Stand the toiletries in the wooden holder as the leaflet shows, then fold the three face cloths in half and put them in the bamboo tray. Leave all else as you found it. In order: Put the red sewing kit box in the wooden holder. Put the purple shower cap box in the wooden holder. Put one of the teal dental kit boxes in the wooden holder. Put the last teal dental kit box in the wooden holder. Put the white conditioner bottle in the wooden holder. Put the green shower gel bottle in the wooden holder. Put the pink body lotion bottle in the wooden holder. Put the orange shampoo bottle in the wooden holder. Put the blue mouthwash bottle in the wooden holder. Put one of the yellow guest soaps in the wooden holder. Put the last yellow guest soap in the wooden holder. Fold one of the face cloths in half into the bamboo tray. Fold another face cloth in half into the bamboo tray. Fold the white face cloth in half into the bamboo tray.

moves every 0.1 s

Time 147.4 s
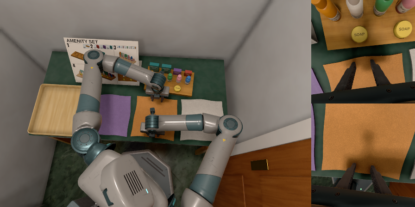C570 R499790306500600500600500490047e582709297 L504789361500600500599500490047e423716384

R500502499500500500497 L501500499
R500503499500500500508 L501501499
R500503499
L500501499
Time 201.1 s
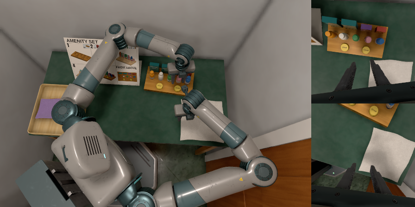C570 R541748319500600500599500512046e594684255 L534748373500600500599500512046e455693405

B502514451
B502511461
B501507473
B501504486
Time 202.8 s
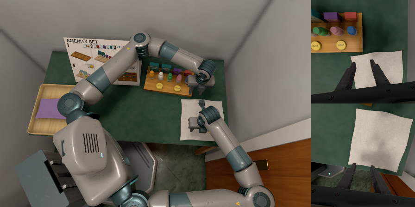C570 R559762307500600500600500498046e592693230 L560762362500600500600500498046e482700399

R537537489500502500500 L541537489
R533537490500502500500 L537537491500502499500
R528538492500502499500 L531538492501502499500
R521537494500502499500e500520490 L523537495
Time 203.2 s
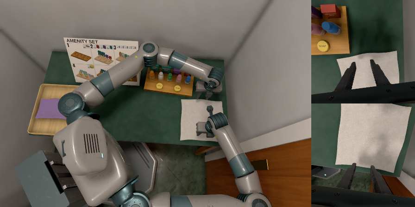C570 R570775304499600500600501496046e593701223 L572775359499600500600501496046e491706389

R513536496e500517494 L515536496
R508532498 L509532498
R503529499 L504530499
R501522500 L501523500
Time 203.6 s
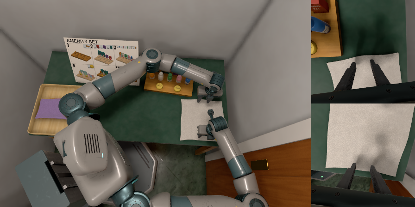C570 R573785304500600500600500495046e592706222 L576785358499600500600501496046e495713385

R499517500 L500517500
R499510500 L499510500
hold
R499501500
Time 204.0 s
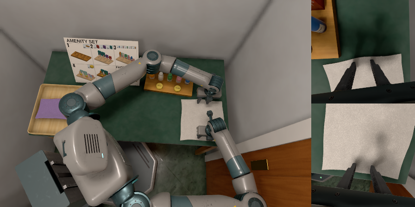C570 R573789304500600500600500495046e592709222 L576789358500600500600500495046e495715384

hold
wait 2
L498500500
R499501500 L498501500
R499502500 L498503500
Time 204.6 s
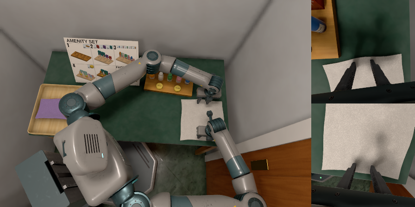C570 R573789304500600500600500495046e592709222 L576789358500600500600500496046e495715385

R499503500 L499503500
R499504500 L499504500
R499504500 L499504500
R499504500 L499504500
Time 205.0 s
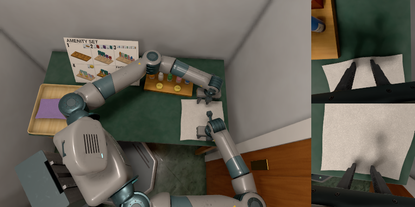C570 R573790304500600500600500495046e592709222 L576790358500600500600500496046e495716384

hold
L499503500
hold
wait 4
R499502500500500500494 L499503500499500500494
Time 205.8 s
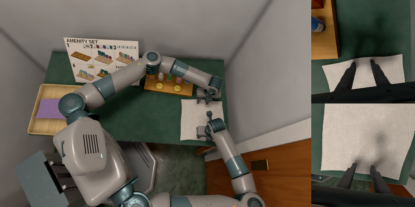C570 R573790304500600500600500495046e592710222 L576790358500600501600500496045e495716384

hold
R498503500 L498502500
L498502500500500500500
R498503500500500500495 L498503500500500500495
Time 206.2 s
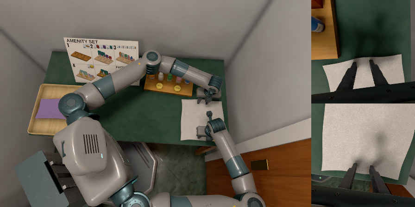C570 R573790304500600500600500495037e592710222 L576790358500600500600500495037e495716384

hold
R499499500 L499499500
hold
hold
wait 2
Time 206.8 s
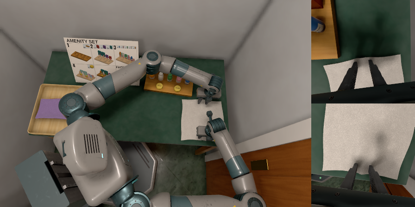C570 R573790304500600500600500495036e592709222 L576790358500600500600500495036e495716384

hold
R499501500 L499501500
R499502500 L499502500
hold
R499502500 L499502500
R499503500
R499503500500500500494 L499503500500500500494
hold
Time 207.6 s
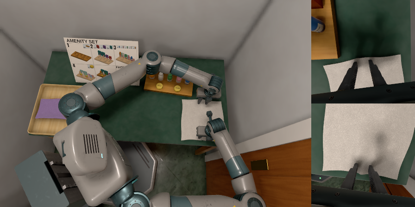C570 R573790304500600500600500495031e592710222 L576790358500600500600500495031e495716384

hold
hold
R499503500500500500495 L498503500500500500495
hold
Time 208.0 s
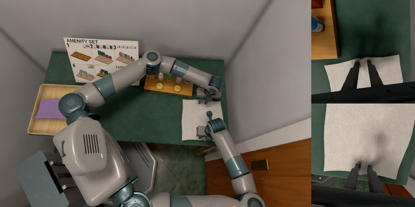C570 R573790304500600500600500495027e592710222 L576790358500600500600500495027e495716384

R499503500500500500494 L498503500500500500495
hold
R499503500500500500495 L499502500500500500494
hold
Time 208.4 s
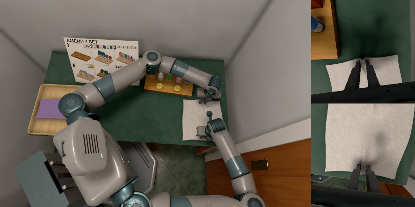C570 R573790304500600500600500495018e592710222 L576790358500600500600500495017e495716384

R499502500500500500495 L499503501500500500495
hold
R499503500500500500495 L498503501500500500495
hold
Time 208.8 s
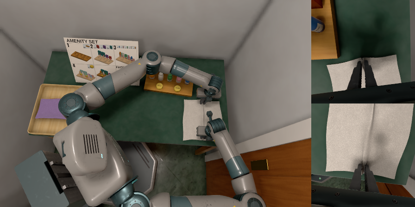C570 R573790304500600500600500495010e592710222 L576790358500600500600500495009e495716384

R498503500499500500497 L498503501500500500497
hold
R498503500499500500497 L498503501500500500497
hold
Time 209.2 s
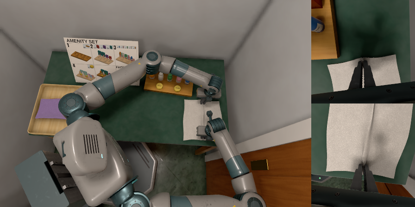C570 R573790304501600500600499495007e592709222 L576790358501600500600499495005e495716384

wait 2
R498503499500500501497
L498503501500500501504
R497503499
hold
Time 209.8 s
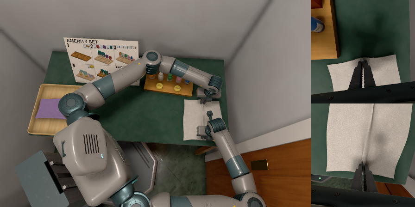C570 R574790304501600500600499495006e592709222 L576790358501600500600499495006e495716384

hold
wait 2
R497499500 L498498501
R497494500 L498493501
R497486500500499501504 L498485501
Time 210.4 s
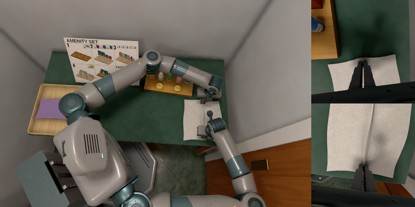C570 R573789304501600500600499495005e592709222 L576789358500600500600500495005e495716384

R497479499 L498478501
R498471499500499500504 L498470501
R499467499 L498467500
R498466500 L498466500
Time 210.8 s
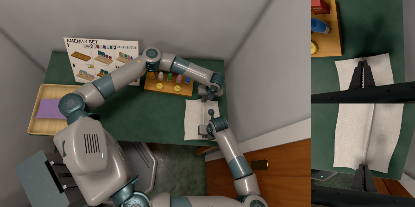C570 R573781304500600500600500496005e593705221 L576781358500600500600500495005e495711385

R499465500 L499466501
R499465500 L499465501
R499465500 L499465501
R498465500 L498465500
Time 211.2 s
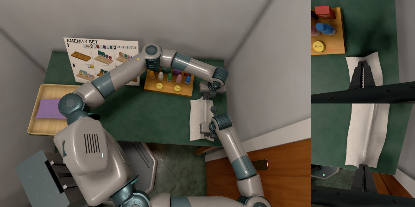C570 R573770304500600500600500496005e593700221 L576770358500600500600500495005e495705386

R498465500e499479504 L498466500
R499466500 L498465500
R499465500 L499465500
R498465500499500501500 L498465500
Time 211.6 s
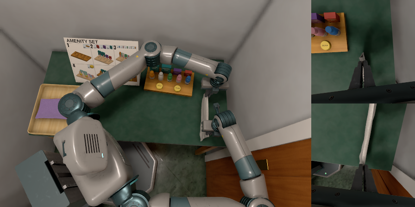C570 R573759304500600500600500496005e592693221 L576759358500600500600500495005e495699386

R497465500 L497466500
R493467501 L493467501
R489470501500500500500 L489469501
R483475501 L483474501
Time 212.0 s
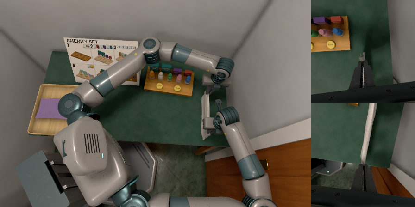C570 R571749304500600500600500496005e592688222 L574749358500600500600500495005e494693386

R477480501 L477480502
R469487502 L469487502
R462492503 L463492503
R457495503500501500500 L458496504
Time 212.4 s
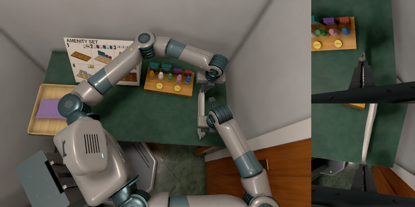C570 R562745304500600500600500496005e591685224 L565745359501600500600499495005e489691392

R454497503 L455498504500501501500
R452498503e497492523 L453499503
R452499502 L452499503
R452499502 L452499503
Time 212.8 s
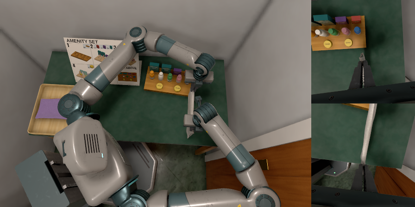C570 R547744305500600500600500495005e590682231 L551745360500600501600500494005e479691400

R452499502499501501500 L452499503
R451499503 L453499503
R452499502 L453500502500501501500
R452499502 L453500502
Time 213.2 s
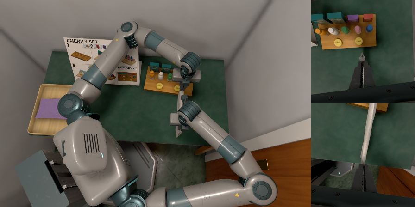C570 R532744306500600500600500494005e588679241 L536744361500600501600500494005e469692408

R452499502 L453500502
R452499502500501500500 L453499503
R452499502e486489538 L453499503
R454499502e485489537 L455499502499501501500
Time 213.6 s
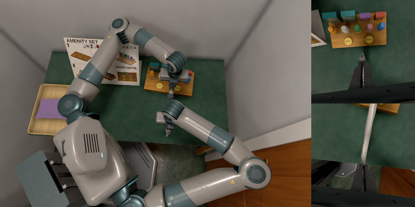C570 R517744307500600500600500493005e584676254 L522744362500600501600500493005e458693413

R457499501e485489534 L458500502
R463499501 L464500501
R469499501 L469500501
R477499500 L477499500
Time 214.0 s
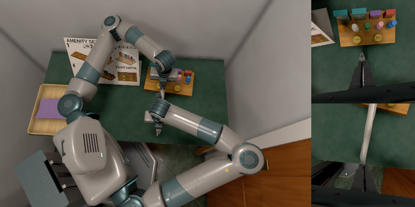C570 R506744308500600499600500493005e579672264 L510744362500600500600500493005e449693417

R483500500 L483499500
R490500499 L490499499
hold
hold
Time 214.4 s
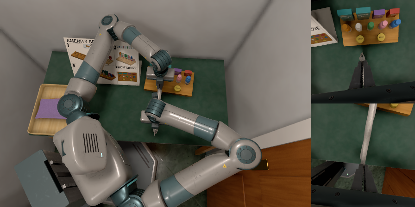C570 R502744308500600499600500493005e577671268 L507744363500600500600500493005e446693418

L499499499
R499499498500501500500
hold
hold
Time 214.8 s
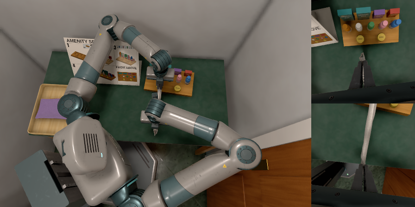C570 R502744308500600500600500492005e577671268 L507744363499600500600500493005e446693418

hold
hold
hold
R500499498 L501499498
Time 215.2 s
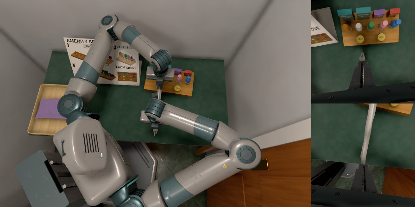C570 R502744308500600499600500492005e577671268 L507744363500600500600500493005e446693418

hold
R501499497
hold
R500500498
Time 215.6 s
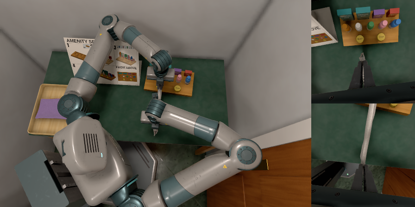C570 R503744307500600500600500492005e577671268 L507744362499600500600500493005e446693418

hold
hold
hold
hold
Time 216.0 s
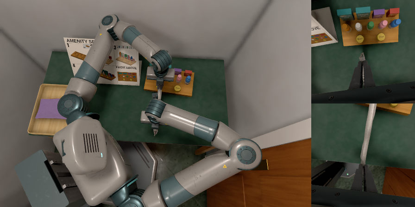C570 R503744308500600499600500492005e577671268 L507744362500600500600500493005e446693418

hold
hold
B500500501
B499499506
B499497513
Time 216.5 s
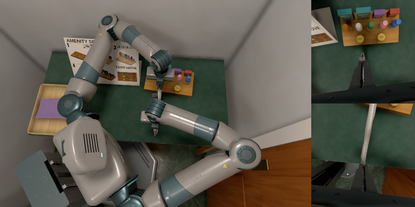C570 R502744308500600499600500493005e577671269 L507744363499600500600501493005e445693418

B498496520
B497495527
B497493535
B496492542
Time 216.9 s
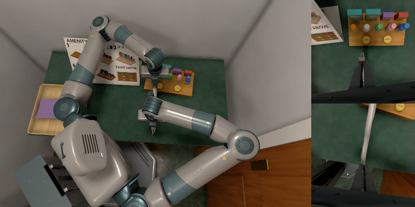C570 R499744310500600499600500500005e576671277 L499744365499600500600501501005e433693416

B496491548
B495489554
B495488560
B494487565
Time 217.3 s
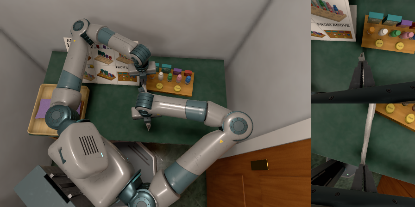C570 R491744315500600499599500516005e572671294 L482744369500600499599501516005e410693409

L500499498501500500500 B494486570
B493485574
B493485578
L500499499 B493484581
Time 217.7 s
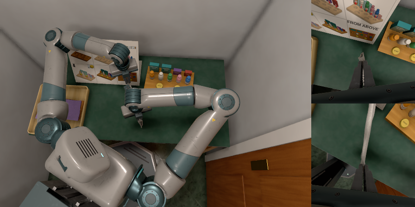C570 R479744319500600499593500537005e563671316 L459745370500600500593500537005e380693394

B493484583
B493483585
B493483586
B493483587
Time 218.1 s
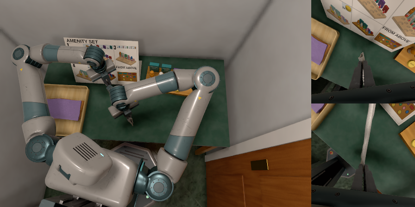C570 R465744321500600499581500558005e547671339 L433745366500600500581500559005e350693369

B492483587
B492483586
B493483585
B493483583
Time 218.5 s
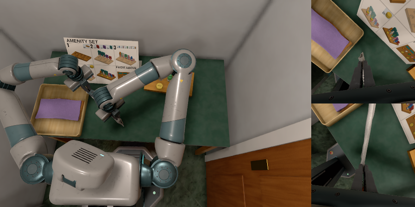C570 R450744319500600500564500577005e525671357 L408744354500600500564500577005e327693336

B493484580
B493485576
B494486573
R501499499 B494486569
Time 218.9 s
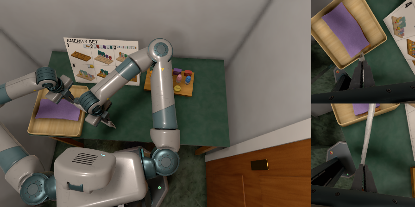C570 R438744314501600500545500589005e503671368 L389745339500600500545500589005e315693303

B495487564
B495489558
B495490552
B495491546
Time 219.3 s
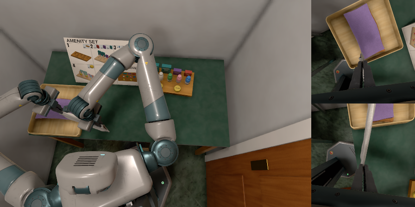C570 R430744308501600500529500596005e484671373 L377745324500600500528500596005e310693276

B496492540
B497494533
B498495526
B499497518
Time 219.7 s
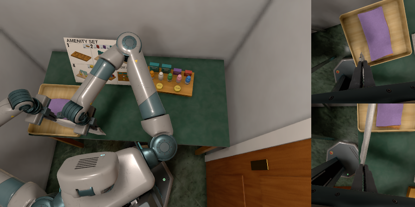C570 R425744304501600500519500598005e473671374 L371744315500600500519500598005e309693260

B499498511
hold
hold
hold
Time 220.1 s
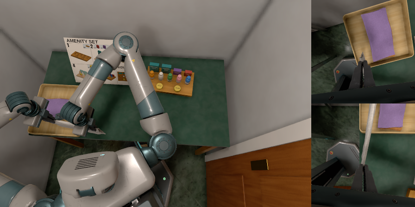C570 R425744303501600500517500599005e470671374 L370745313500600500517500599005e309693257

hold
hold
hold
hold
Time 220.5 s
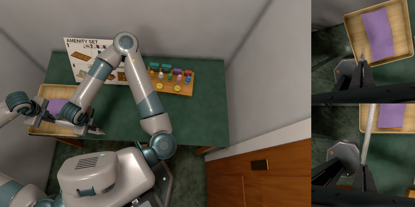C570 R425744304501600500517500599005e470671374 L370745313500600500517500599005e309693257

hold
R498499502 L498499502
R494499506500499500500 L494498504500499500500
R489499510 L488498508
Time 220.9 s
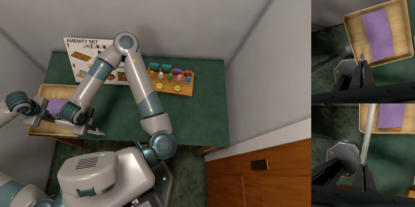C570 R424744304501600500517500599005e471672374 L370744314500600500517500599005e309693257

R484499514500498501500 L483498510500498500500
R479499518500497501500 L478499514
R475499522 L473499517501497500500
R470499526501497500500 L469498520501497501500
